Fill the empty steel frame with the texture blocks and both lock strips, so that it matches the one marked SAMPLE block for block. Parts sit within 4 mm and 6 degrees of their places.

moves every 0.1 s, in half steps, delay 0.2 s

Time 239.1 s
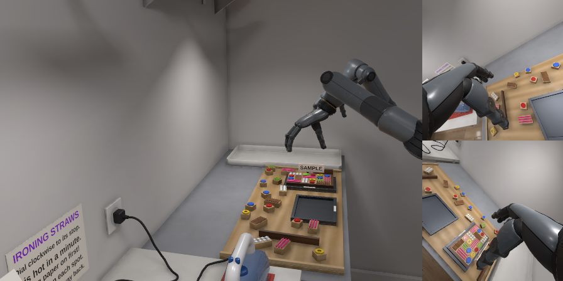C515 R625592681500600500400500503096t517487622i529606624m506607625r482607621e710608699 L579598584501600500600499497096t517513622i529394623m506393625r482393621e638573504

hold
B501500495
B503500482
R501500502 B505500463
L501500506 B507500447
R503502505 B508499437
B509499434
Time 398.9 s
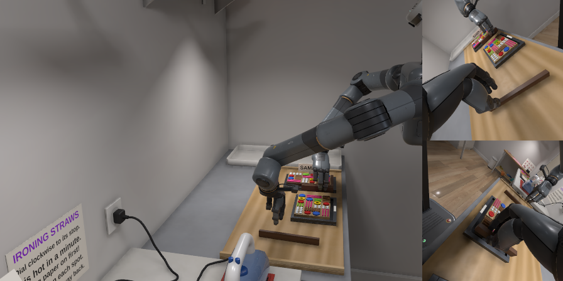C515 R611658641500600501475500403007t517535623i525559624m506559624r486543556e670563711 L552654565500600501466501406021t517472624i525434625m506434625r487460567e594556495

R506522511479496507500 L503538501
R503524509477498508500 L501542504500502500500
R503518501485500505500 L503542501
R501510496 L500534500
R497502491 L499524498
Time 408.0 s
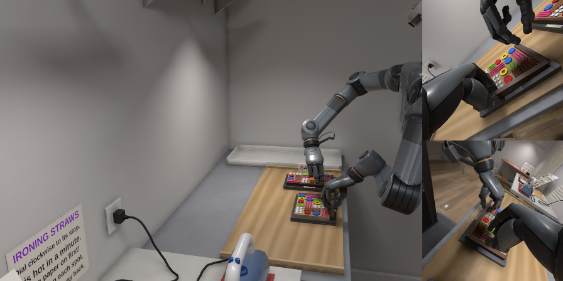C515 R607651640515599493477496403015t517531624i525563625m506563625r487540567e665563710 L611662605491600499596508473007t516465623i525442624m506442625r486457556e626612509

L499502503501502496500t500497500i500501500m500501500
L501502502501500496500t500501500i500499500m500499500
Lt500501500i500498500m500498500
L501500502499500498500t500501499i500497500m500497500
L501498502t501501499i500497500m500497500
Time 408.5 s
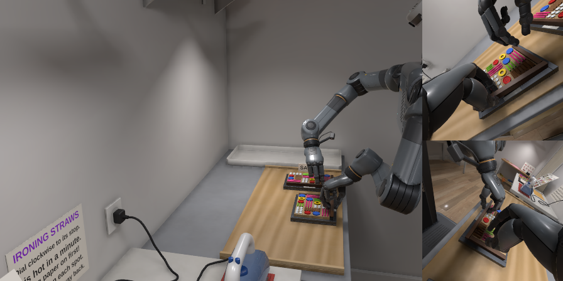C515 R607651640515599493477497403015t517531624i525563625m506563625r487540567e665563710 L610662606496600499596504471008t516467624i525442624m506442625r486457556e625612509

L500494500
L501484497t501501500i500498500m500497500r500501503
L501476497m500498500r500501505e493494498
L501468497t500501501r500501505e491494499
L499462498r500501505e493496498
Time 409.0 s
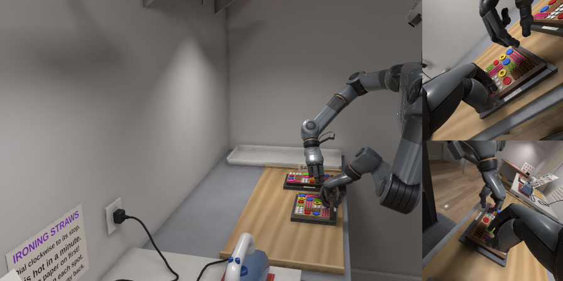C515 R607651640515599493477496403015t517531624i525563625m506563625r487540567e665563710 L610661606497600499596503471014t516468623i525438624m506438625r486457557e625612509

L499464498r500501505e494498500
L500470500r500501504
L500480500r500501503
L500490500
L500496500
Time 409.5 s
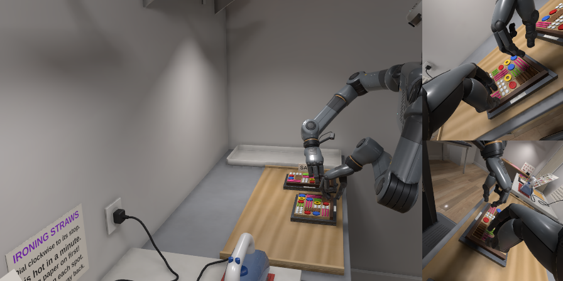C515 R607651640515599493477496403015t517531624i525563625m506563625r487540567e665563710 L611652606497600499596503471016t516470624i525437624m506437625r487459565e623611509

L500498500
hold
hold
R503484509501504502500t500495500i500505500m500505500 L495488493t500506500i501494501m500495500
R507470521501510504500t500489500i501510500m500511500 L490476482500502500500t500511500i501488501m500489500
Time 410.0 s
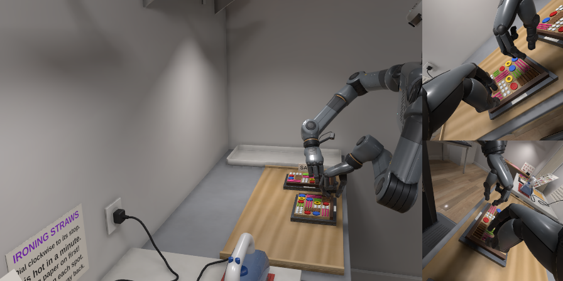C515 R607651640515599493477496403015t517531624i525563625m506563625r487540567e665563710 L610650606497600499596503471016t516470624i525437624m506437625r487460566e623611509

R516470545505522509500t500484500i501515500m500516500 L479474463500508500500t500516500i502484501m500484500
R525476570508532512500t500482500i502517500m500518500 L466478444499512498500t500517500i502483500m500483500
R527472577508536512500i501513500 L455486427501514497500e489424408
R525468570508534512500t500492500 L453492419501514497500e493406403
R514476546507522508500 L460492434499512498500
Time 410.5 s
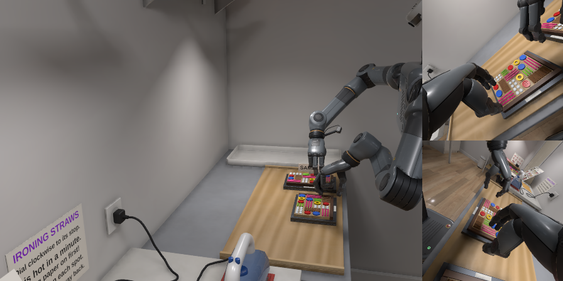C515 R611644652507600495459499409050t517514624i527580625m506581625r487540567e677555714 L604645596498600500594502465051t516487624i527419625m506419625r487460566e622605500

R506486523503512503500 L471488453500508500500
R503494516503508501500 L478488467500506500500e536482464
R503494516503506501500 L482488472499508498500e600538476
R507492513501504502500 L483488470499508498500e654580499
R507494508501504502500 L480490460498506501500e683596533
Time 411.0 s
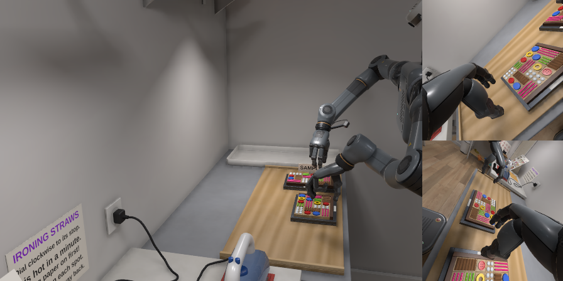C515 R613639662501600499444500417060t517508624i527585625m506585625r487540567e691546715 L595642582499600500590501456059t516491624i527415625m506415625r487460566e624587481

R505496507 L478492455498504501500e689600578
R501498508502504499500 L478492455497504499500e673590619
L480494460497504499500e634566635
R499500503500500500500 L483496470497504499500e589542626
L489498481e546524590
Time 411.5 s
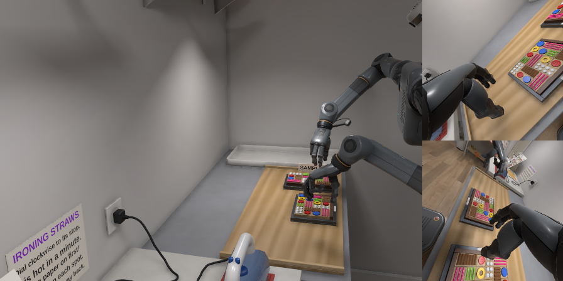C515 R614638664500600501441500419060t517508624i527585625m506585625r487540567e694544714 L590639572500600501587500450059t516491624i527415625m506415625r487460566e669611495

L493498487498502501500e520512552
Le508506523
hold
hold
hold
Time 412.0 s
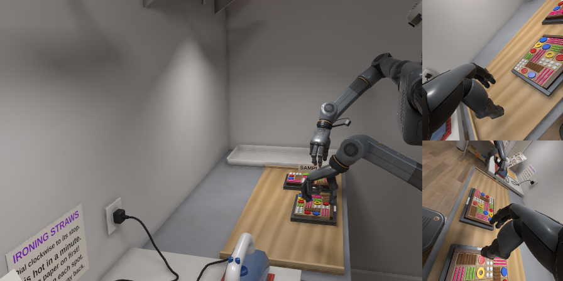C515 R614638664500600500442500419060t517508624i527585625m506585625r487540567e694544714 L587638568500600500586500448059t516491624i527415625m506415625r487460566e682617515

hold
hold
hold
hold
hold
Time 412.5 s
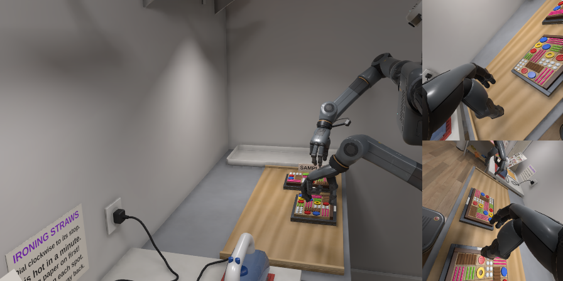C515 R614638664500600500442500419060t517508624i527585625m506585625r487540567e694544714 L587638568500600500586500448059t516491624i527415625m506415625r487460566e682617515

hold
hold
hold
hold
hold
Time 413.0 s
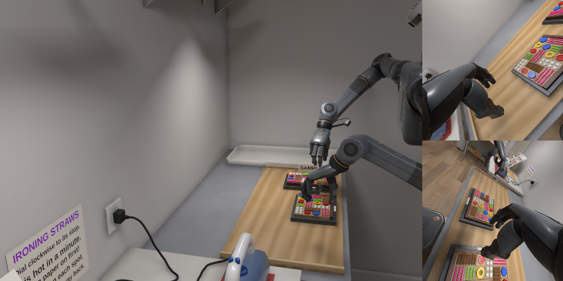C515 R614638664500600500442500419060t517508624i527585625m506585625r487540567e694544714 L587638568500600500586500448059t516491624i527415625m506415625r487460566e682617515

done
